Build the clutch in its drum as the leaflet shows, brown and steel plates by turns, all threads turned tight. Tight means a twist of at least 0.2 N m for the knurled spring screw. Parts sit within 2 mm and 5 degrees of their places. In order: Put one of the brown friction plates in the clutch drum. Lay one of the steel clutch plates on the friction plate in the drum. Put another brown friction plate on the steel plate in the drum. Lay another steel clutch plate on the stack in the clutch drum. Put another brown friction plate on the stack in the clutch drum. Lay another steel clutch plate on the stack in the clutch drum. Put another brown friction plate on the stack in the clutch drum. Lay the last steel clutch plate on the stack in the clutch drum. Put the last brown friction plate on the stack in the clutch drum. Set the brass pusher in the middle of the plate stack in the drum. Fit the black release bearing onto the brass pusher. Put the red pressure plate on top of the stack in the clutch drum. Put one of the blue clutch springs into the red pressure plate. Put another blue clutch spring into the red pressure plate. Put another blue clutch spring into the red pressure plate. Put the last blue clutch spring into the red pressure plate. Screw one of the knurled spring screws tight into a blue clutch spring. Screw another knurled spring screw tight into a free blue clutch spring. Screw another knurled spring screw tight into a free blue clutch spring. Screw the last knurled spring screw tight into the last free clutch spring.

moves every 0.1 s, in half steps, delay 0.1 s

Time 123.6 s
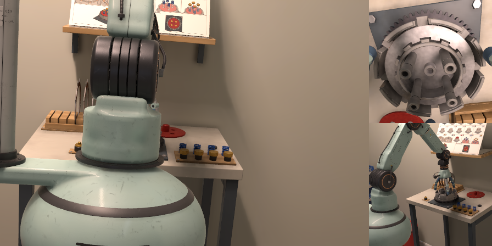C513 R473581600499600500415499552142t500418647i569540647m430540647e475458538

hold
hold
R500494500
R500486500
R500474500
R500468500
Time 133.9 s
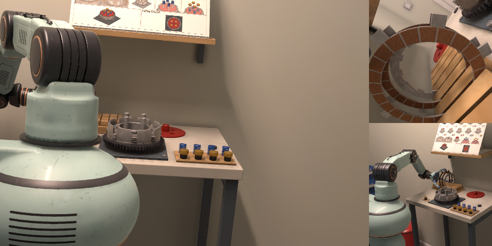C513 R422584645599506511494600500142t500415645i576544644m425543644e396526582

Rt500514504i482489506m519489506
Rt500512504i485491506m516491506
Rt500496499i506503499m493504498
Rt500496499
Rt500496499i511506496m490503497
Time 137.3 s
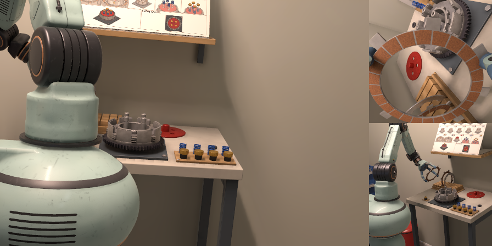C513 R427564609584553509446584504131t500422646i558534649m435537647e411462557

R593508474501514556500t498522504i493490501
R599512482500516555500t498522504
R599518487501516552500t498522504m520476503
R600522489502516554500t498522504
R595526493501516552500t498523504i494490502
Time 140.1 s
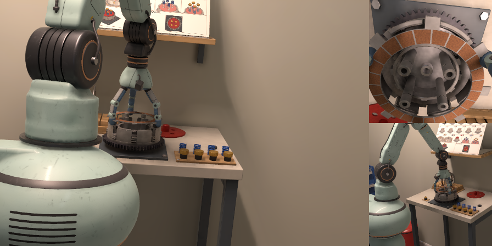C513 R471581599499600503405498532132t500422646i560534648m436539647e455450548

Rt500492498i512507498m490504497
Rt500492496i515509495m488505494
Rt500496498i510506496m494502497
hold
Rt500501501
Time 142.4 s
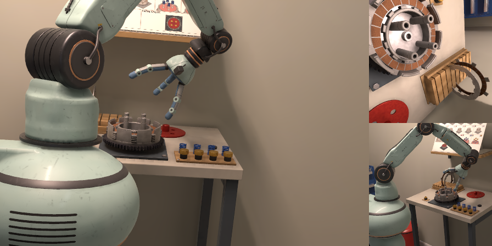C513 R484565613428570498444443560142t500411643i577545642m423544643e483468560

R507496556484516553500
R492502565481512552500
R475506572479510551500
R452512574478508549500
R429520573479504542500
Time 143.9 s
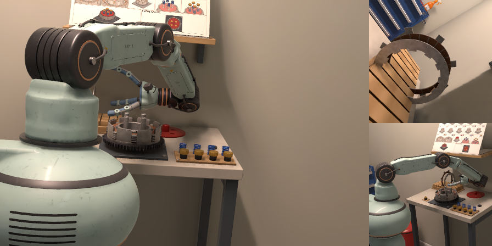C513 R449575647401503490490450586142t500411643i577545642m423544643e481525588

R494506501
R487512499
R476522500499500503500
R469528499
R464528498501500502500
R462522499501500502500
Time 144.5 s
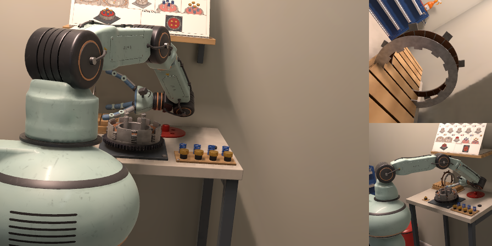C513 R444579647400502490491450586142t500411643i577545642m423544643e479528589

R465516496
R470510496
R479506498
R488504499
R496502500
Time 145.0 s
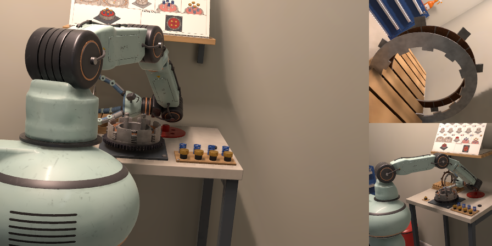C513 R436583647400501490491450586142t500411643i577545642m423544643e474527591

hold
R500500500t500505503i497498503m505498503
hold
Ri496497503
Rt500504502i494496503m506496503
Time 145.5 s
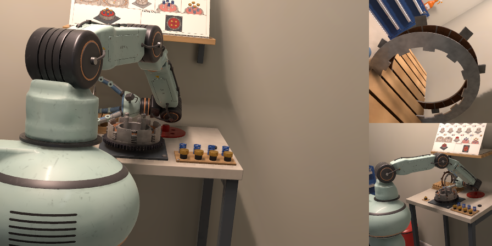C513 R435583647400501490491450586142t500415645i575544645m427543645e474527591

Rt500502501i496498502m502498501
Rt500501500i494496503m505497502
Rt500507502i487492504m513493504
Rt500502500i497498501m503498501
Rt500509503i491495503m510494503
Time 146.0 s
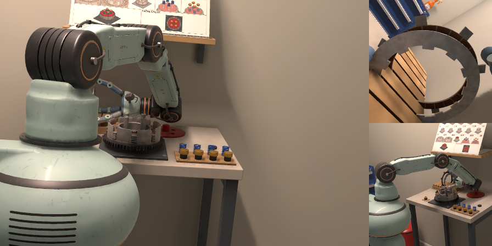C513 R435583647400501490491450586138t500419647i564536649m434539648e474527591

Rt500515504i485492503m516489504
Rt500516504i483490503m518488504
Rt500515504i484491503m519487504
Ri484490503m520486504
Rt500515504
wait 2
R497492499
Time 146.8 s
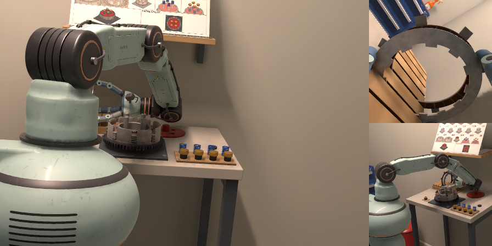C513 R435583647400501490491450586132t500422648i560534651m436537649e474527591

R497482499
R499466498
R501456493
R503454477
R504458459
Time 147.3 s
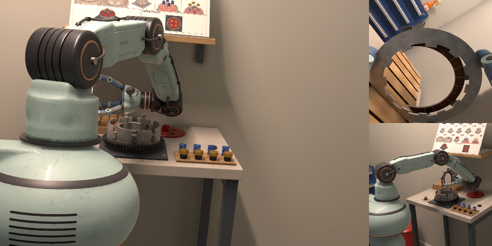C513 R435577646400501490491450586132t500422648i560534651m435537649e474521590

R509464441501502497500
R516470427503502492500m519486504
R526472416509504481500
R534474413515504469500
R536470418519502459500
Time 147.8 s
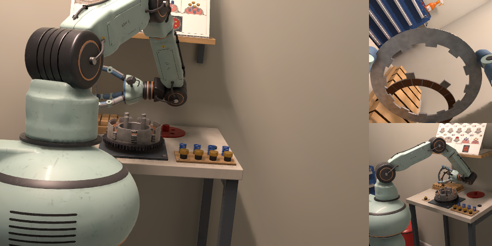C513 R438569632400506493491449585132t500422648i560534651m435537649e477497583

R536466427518500453500i485490502
R537462440516498447500
R536464453514494448500
R537470466511490447500
R539482474510488448500
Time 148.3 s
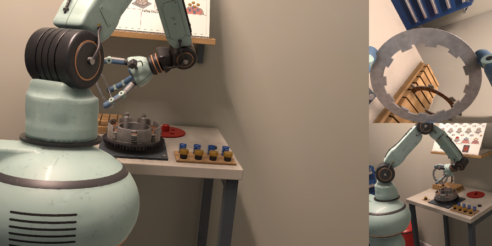C513 R448560611413550500468444576132t500421648i559534651m435536649e473465563

R543496479509486446500
R546506480507484447500
R546516480505484447500i486489503m519487504
R546522480508486448500
R544530481508486448500
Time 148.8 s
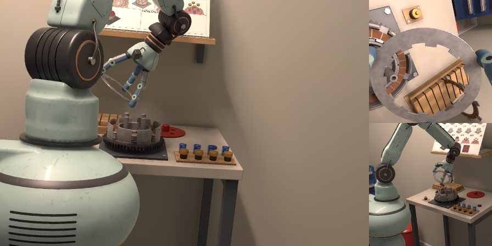C513 R460561604447584496435462566132t500421648i560534650m435536649e463452549

R540536482507486447500t500515502i482492500m521490501
R530546489506486449500t500508499i489496498m512496498
R516548493507486456500t500507498i492498497m509497497
R505530498506492473500t500489495i520512495m480512495
hold
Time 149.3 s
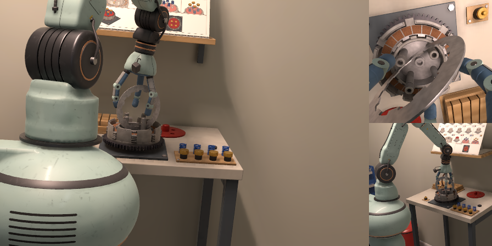C513 R470571600486599497418489556084t500442651i540522651m460523651e456448545

hold
Rt500496499
hold
R500500500
hold
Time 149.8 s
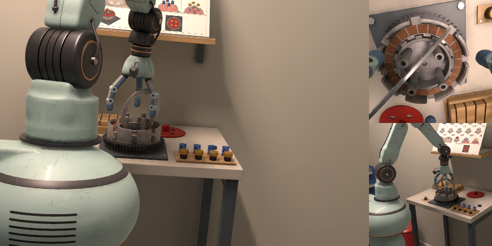C513 R471574600493600499416495554124t500430647i561535647m439535647e455448545

Rt500508500i497498500m505498500
R502496499501502502500t500507500
R503492501i492496500m505497500
R503490501503504501500i496498500m504497500
R502490499503504501500t500506500i496498500m504497500
R502490499503504503500t500501500i497498500m505497500
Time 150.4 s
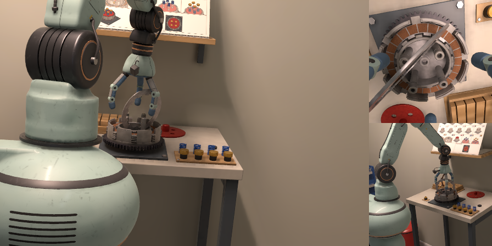C513 R471573600493600500417494555112t500436646i555532647m444532646e455447544

R501490502t500507500i496498500m505497500
R499488503503502501500t500501500i496498500m505498500
R499488503503504501500t500502500i496498500m505497500
R501490502t500501500i496498500
R503492501502504504500t500503500i496498500m504497500
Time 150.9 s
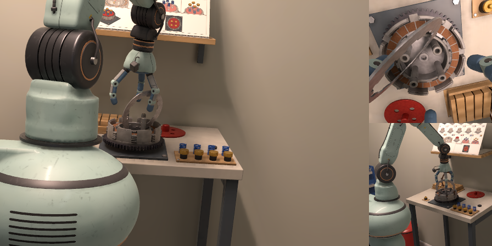C513 R471569601491600503419491558099t500442647i550529647m452528646e455446541

R502490499t500504500i496498500
R504490498503504501500t500504500i496498500m504498500
R504492498503504501500t500503500i496498500
R504492498503504501500t500503500i496497500m504498500
R504490498503504503500t500504500i496497500
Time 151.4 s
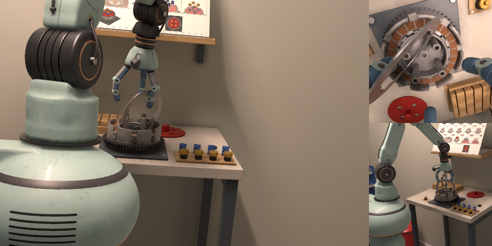C513 R472567600489599506421488561088t500446647i544526647m457525646e455445539

R505490498t500505500i496497500m504498500
R505492496503502501500t500505500i496498500
R505492496503504501500t500505500i496498500m504498500
R505492496501504502500t500505500
R505492496501504502500t500505500i496498500m504498500
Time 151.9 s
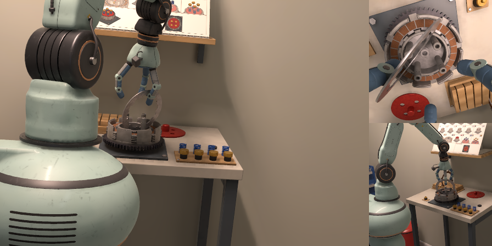C513 R473564600488599509424485563075t500453647i539522647m461523646e455444536

R505492498503504503500t500505500m503498500
R507492495t500505500i496497500m504497500
R506492493503502501500t500505500i497498500m503498500
R506492493503504501500t500504499i494497498m505497499
R507492495503504501500t500504500i497498500m503498500
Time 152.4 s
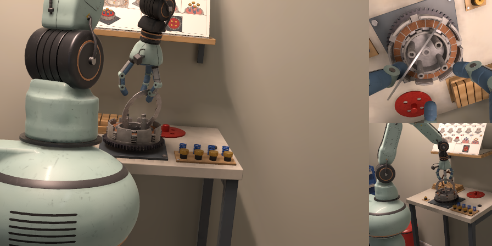C513 R475562599486598511426483564064t500460647i535520647m466520647e455443534

R505494496501504502500t500505499i493496499m506497499
R505494496502504504500t500510498i488493497m512493497
R505492496t500504500i497498500m503498500
R505492496503504501500t500500501i499500500m501500500
R505492496503504501500t500503500i496498500m504498500
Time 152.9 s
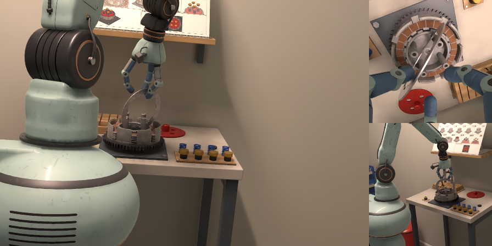C513 R476560597485598513428480567042t500469645i524514645m475514645e455442532

R505492496503504501500t500503501i500500501m500500501
R504492494503502501500t500504499i496498499m504498499
R504494494501502502500t500503500i500500501m500500501
R503494497501502502500t500503499i496498499m504498499
R504496498501502502500t500507498i491494497m509494497
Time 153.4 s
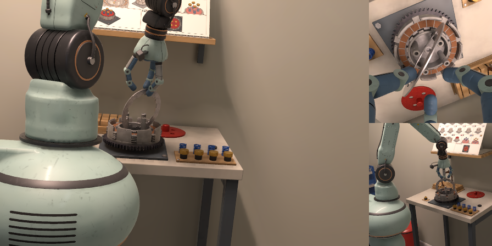C513 R477558596484597516431477568037t500472646i522513645m477513645e454441529

R503498497t500503501i498499501m502499501
R502500495i500500502m500500502
R502500495t500501501i500500502m500500502
R503500497t500501500i500500501m500500501
R503500497t500505498i493496497m506496497
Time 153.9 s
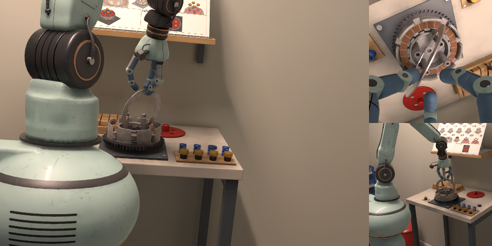C513 R478558595483597517432476569029t500477646i519511646m481511646e454441528

Rt500501500i499500500m501500500
Rt500505498i493496497m507496497
Rt500510496i487493494m513493494
Rt500501500i498499500m502499500
Rt500497502i507504503m494503503
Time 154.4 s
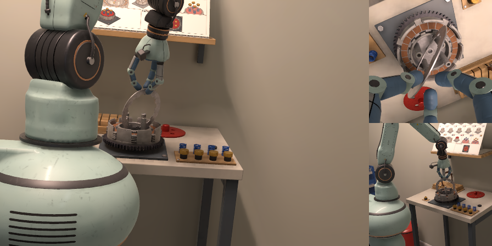C513 R478558594483597517432476569012t500483644i511506643m489507643e454441528

hold
hold
Rt500499501
R500502500
R500504500
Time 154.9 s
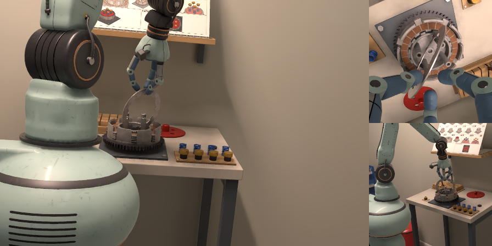C513 R478558594483597517432477569023t500480646i517510646m483509646e454441528

R503506501t500502499i498499499m502499499
R503506501t500508496i490494495m510494495
R502504499t500504500i497498500m503498500
R501502497t500499501i501500501m499501501
R503502497t500503499i496498498m504498498
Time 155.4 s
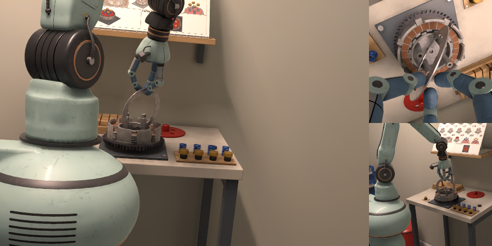C513 R479559594483597517431476569011t500485644i511507644m489506644e455441529

R503502497t500500501i501500501m499501501
Rt500507497i491495496m509495496
R502500499t500513494i484491491m516491491
Rt500502501i500500502m500500502
R500500500t500494503i507504504m497501504
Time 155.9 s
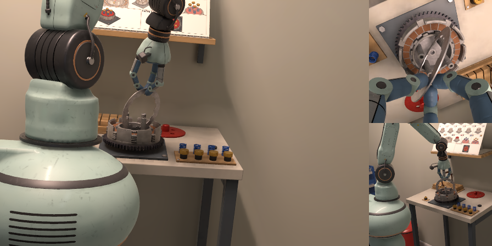C513 R479559594483597517432476569001t500489644i506504642m494504642e455441529

Rm498501504
Rm501499502
Rm504498500
Rm505497500
Rt500506498i494497497m506496496
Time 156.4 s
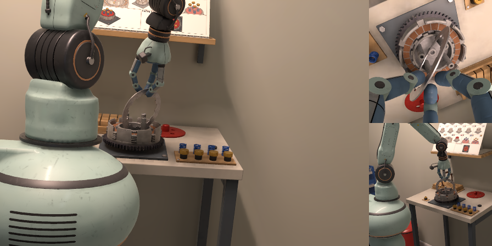C513 R479559594483597517432476569011t500484647i513508646m492505647e455441529

Rt500514494i484491491m515491489
Rt500505500i497498501m501499500
Rt500497501
Ri499500502m497502502
Ri496498500
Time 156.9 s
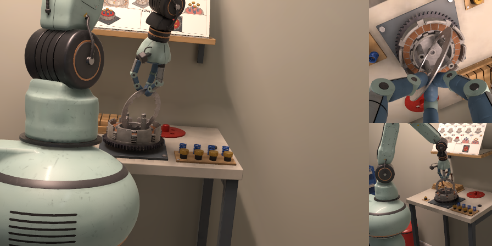C513 R479559594483597517432476569004t500487647i510506647m496503646e455441529

Ri495497500
Ri495497499
Rt500507497i491495494m509495494
Rt500503500i496498499m503498499
Rm503499500
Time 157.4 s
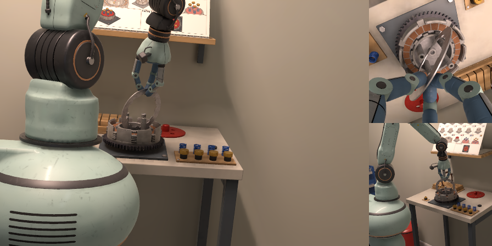C513 R479559594483597517432476569003t500486646i506503647m494503647e455441529

Rt500506497i489495494m510495494
Rt500514492i479489485m520490485
Rt500519488i473486477m526486478
Ri474486478
Rt500518489
Rt500518490
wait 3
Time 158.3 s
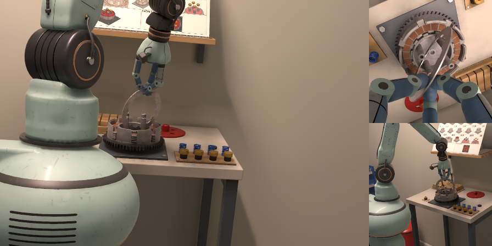C513 R479559594483597517432476569000t500489645i504501646m497501645e455441529

R500498500
R501494497
R501490497
R502490499
R502492499
R502494499
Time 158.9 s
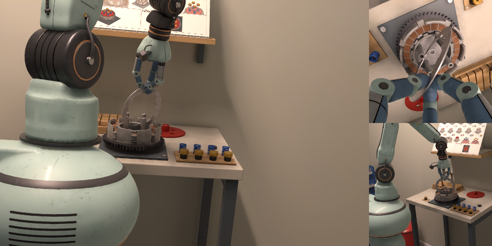C513 R479558593483597517432477569000t500489645i504501646m497501645e454441528

hold
R500496500
hold
hold
hold
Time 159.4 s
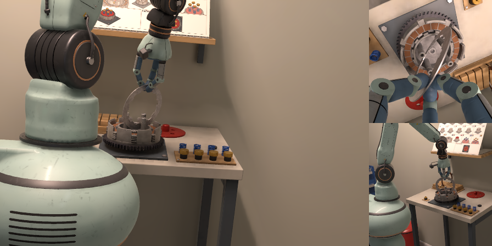C513 R480557593483597517432477569000t500489645i504501646m496501645e454441527

R502496499
R501490497
R503480497
R505472496
R505470496
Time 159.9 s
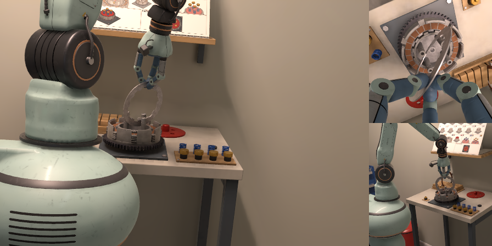C513 R480553593483597517432477569000t500489645i504501646m496501645e453440526

R506468493
R506468493
R505468496
R503478497
R502486499
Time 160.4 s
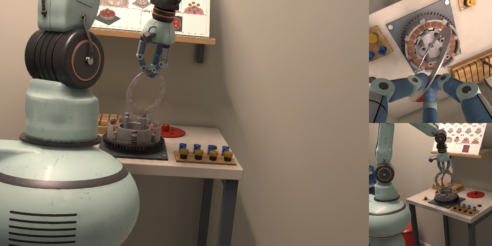C513 R481545591484597517432477569000t500489645i504501646m497501645e451439521

R502494499
hold
hold
hold
R496498502498498496500
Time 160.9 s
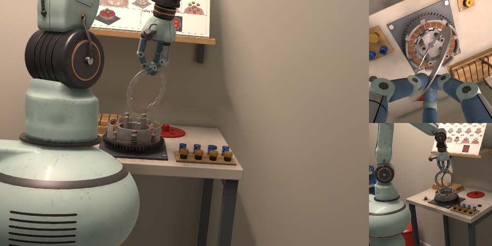C513 R482544591483597517432477569000t500489645i504501646m497501645e450438520

R495500502498496490500
R488502503495494485500
R483504501492492477500
R479504503491492474500
R477506503491490474500
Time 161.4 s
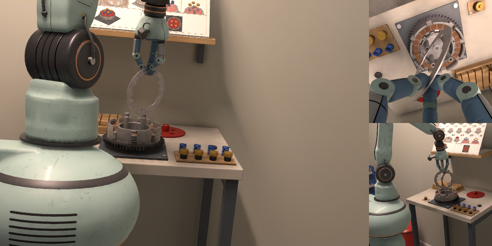C513 R479545591497599511426490566000t500489645i504501646m496501645e448438519

R477508503490490472500
R478510505490490472500
R478510505490490472500
R477512503491490474500
R477512503490490472500
